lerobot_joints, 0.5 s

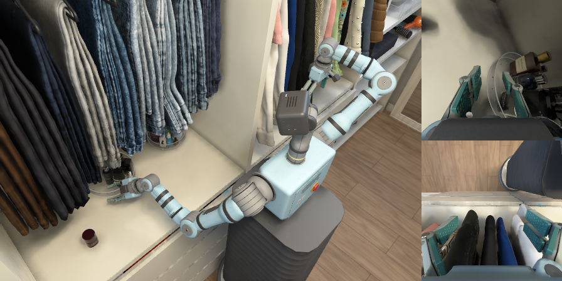R joints 27 135 112 140 -101 16, 197 -374 400, 0 0 -100, 0 100 0, 120. L joints 28 24 82 -6 -63 76, 578 462 74, 67 47 -58, 74 -37 56, 44. Torso joints 402. Camera -326 766 1377, 48 -47 -74, -69 -72 2
{"right_j1.pos": 27.2, "right_j2.pos": 134.7, "right_j3.pos": 112.5, "right_j4.pos": 139.9, "right_j5.pos": -100.6, "right_j6.pos": 15.9, "right_grip.pos": 100, "left_j1.pos": 28.2, "left_j2.pos": 23.7, "left_j3.pos": 81.9, "left_j4.pos": -6.2, "left_j5.pos": -63.3, "left_j6.pos": 76.1, "left_grip.pos": 37, "t1.pos": 401.8}

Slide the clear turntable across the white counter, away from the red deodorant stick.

{"right_j1.pos": 27.1, "right_j2.pos": 134.8, "right_j3.pos": 112.4, "right_j4.pos": 140.0, "right_j5.pos": -100.5, "right_j6.pos": 15.8, "right_grip.pos": 100, "left_j1.pos": 30.5, "left_j2.pos": 20.7, "left_j3.pos": 72.9, "left_j4.pos": -9.8, "left_j5.pos": -56.3, "left_j6.pos": 77.0, "left_grip.pos": 37, "t1.pos": 401.8}
